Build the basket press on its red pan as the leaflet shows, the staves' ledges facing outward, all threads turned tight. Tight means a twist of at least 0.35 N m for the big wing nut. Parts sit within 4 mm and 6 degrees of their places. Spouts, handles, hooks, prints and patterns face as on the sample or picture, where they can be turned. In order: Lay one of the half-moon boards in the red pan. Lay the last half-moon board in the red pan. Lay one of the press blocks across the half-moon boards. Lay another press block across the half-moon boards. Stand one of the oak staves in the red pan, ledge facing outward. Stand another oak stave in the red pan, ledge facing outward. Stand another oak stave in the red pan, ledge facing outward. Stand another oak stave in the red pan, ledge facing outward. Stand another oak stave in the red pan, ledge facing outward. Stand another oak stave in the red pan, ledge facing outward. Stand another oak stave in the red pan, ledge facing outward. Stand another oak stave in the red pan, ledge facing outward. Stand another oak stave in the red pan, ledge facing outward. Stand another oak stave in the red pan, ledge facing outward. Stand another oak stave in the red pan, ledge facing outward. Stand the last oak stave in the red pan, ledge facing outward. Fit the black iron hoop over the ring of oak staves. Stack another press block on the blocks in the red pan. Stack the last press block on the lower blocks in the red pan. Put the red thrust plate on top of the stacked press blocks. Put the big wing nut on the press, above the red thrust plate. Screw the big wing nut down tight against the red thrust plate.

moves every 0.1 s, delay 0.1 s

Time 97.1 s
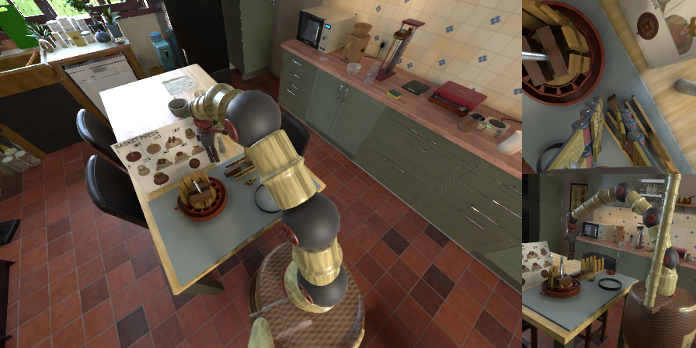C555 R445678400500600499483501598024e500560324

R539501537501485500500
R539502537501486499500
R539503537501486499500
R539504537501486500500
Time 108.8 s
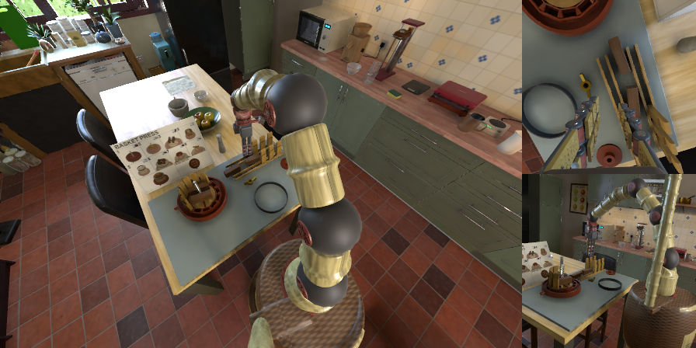C555 R485674409500600499463501593030e518553323

R542510534501484500500
R538513530501486499500
R532516525501488499500
R521516517501492499500
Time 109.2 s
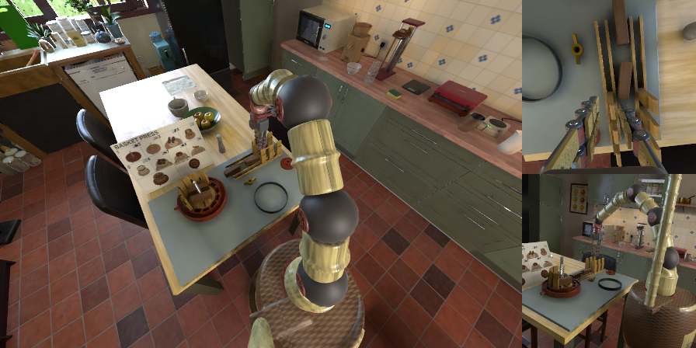C555 R500680422500600499445501583030e523559333

R511515507501496500500
R503510500
R500504498
hold
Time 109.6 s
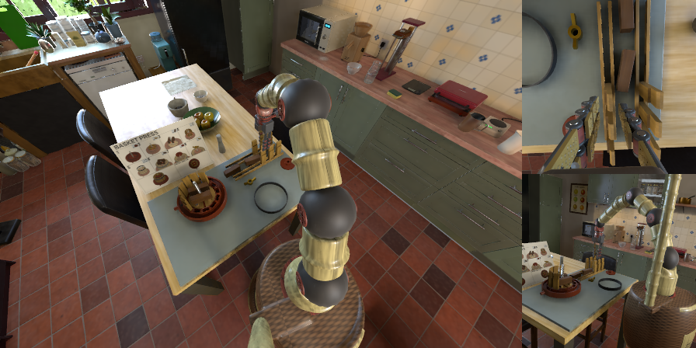C555 R503685424500600499442500581030e524562335

hold
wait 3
R500499499
hold
hold
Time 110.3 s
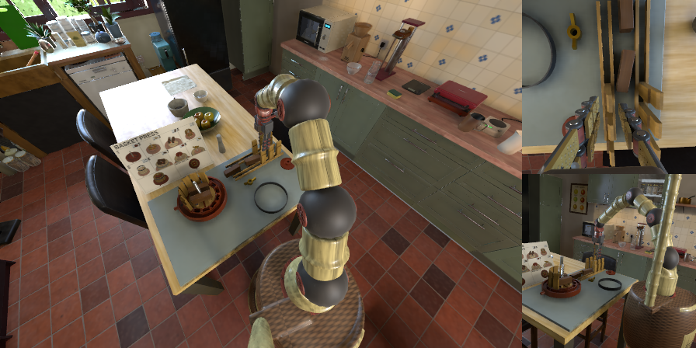C555 R502685424500600499442500581030e523562336

hold
R501504499499499500500
R501511499499498499500
R501519499
R500523499500499500485
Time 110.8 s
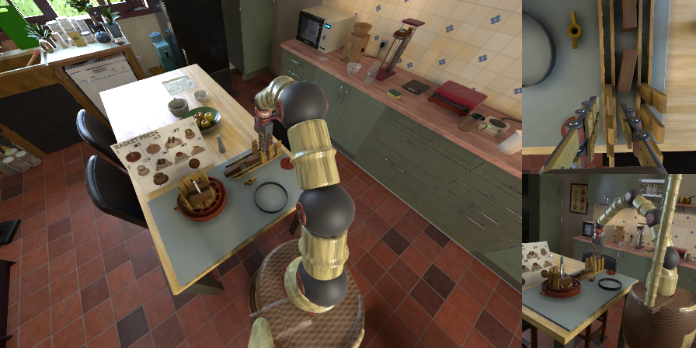C555 R502690424501600498440502580030e523564338

R500520499
R501513499
R501504499
hold
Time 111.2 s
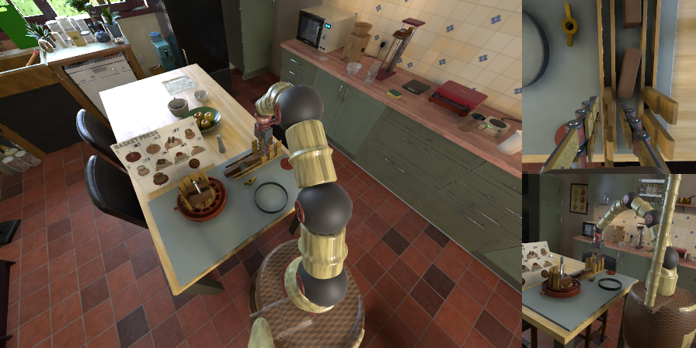C555 R503697424501600498440502580028e522567340

hold
R500498499500500500477
hold
hold
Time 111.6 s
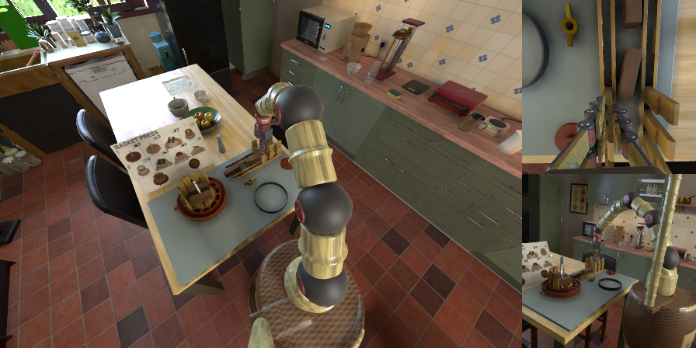C555 R502697424501600498440502580010e522567340

hold
hold
hold
hold
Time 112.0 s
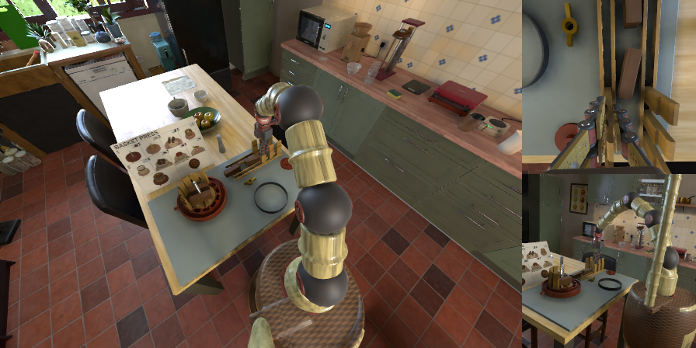C555 R502697424501600498440502580009e522567340

hold
R501491499
R500484498
R496478494501501500500
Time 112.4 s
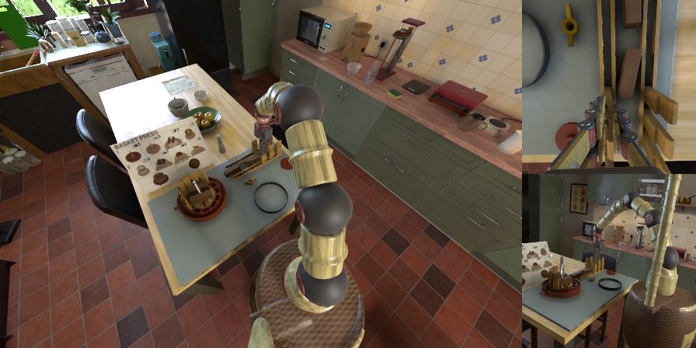C555 R502694424501600498440502580009e522566339

R489478487500503500500
R479479477500506500500
R470480469499508500500
R464481463499509500500
